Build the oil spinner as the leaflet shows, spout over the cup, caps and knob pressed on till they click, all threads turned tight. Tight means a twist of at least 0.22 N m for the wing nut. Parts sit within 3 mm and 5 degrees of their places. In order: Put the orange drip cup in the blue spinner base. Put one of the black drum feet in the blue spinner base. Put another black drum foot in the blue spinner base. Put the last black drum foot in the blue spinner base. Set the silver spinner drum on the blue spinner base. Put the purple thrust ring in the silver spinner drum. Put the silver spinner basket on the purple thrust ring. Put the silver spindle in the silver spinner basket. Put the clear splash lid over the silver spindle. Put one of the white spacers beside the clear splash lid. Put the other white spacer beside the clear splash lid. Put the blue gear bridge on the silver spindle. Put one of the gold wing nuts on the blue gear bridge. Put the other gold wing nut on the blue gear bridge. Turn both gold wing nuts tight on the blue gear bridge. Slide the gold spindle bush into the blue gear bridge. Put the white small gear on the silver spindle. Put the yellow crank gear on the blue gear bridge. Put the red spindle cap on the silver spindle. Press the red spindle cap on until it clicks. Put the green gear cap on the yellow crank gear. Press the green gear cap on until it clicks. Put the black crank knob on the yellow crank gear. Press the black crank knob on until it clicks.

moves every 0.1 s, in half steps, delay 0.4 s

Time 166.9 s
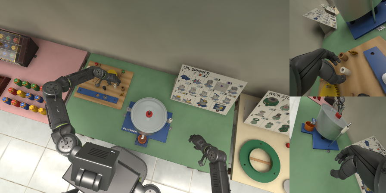C569 R584770278500600500449500586028t513519604i518560606m503560605r489560602l477562592e586715187 L456795384501600500400501492039t512486604i520435605m505435605r492467555l482467550e387721335

hold
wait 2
L497514499t500495500i500505500m501504500
L497528499501498502500
L497534499i500505500m500504500
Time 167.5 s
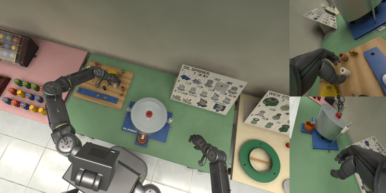C569 R584770278500600500449500586028t513519604i518560606m503560605r489560602l477562592e586715187 L456795384501600500400500492039t512486604i520435605m505435605r492467555l482467550e387720335

L497530499t500496500i500505500m500504500
Lt500496500i500505500m500504500
Li500505500m500504500
L499502498t500496500i500506500m500504500
Lt500496500i500506500m500504500
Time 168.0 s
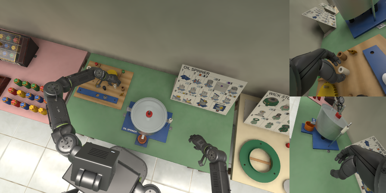C569 R584770278500600500449500586028t513519604i518560606m503560605r489560602l477562592e586715187 L456798384500600500400500492030t512482604i520440605m506439605r492467555l482467550e388722336

Lt500496500i500506500m500504500
Lt500496500i500506500m500504500
Lt500496500i500501499m500504500
Lt500499500i499503499m499500500
